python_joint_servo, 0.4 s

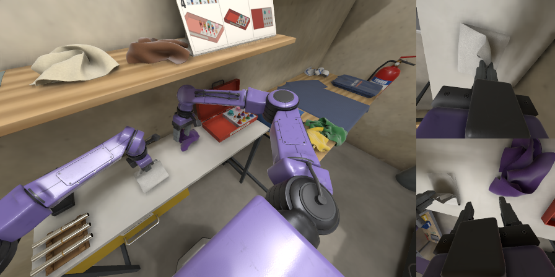R joints 102 53 75 91 -46 -88 45, 558 -233 120, 4 26 -97, 26 -94 -24, 60. L joints 90 10 83 81 53 99 -41, 529 -30 73, 14 2 -99, 98 13 14, 6. Torso joints 732. Base. Head -38 48. Camera 112 -49 616, 53 -41 -74, -62 -79 0
right.servo_j([1.781, 0.924, 1.303, 1.581, -0.800, -1.537, 0.791])
right.gripper.move(0.060)
left.servo_j([1.578, 0.178, 1.456, 1.406, 0.930, 1.723, -0.724])
left.gripper.move(0.006)
torso.move(0.732)
base.move(0.000, 0.000, 0.000)
head.move(-0.665, 0.838)

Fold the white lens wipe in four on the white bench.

left.servo_j([1.539, 0.084, 1.462, 1.109, 1.044, 1.753, -0.931])
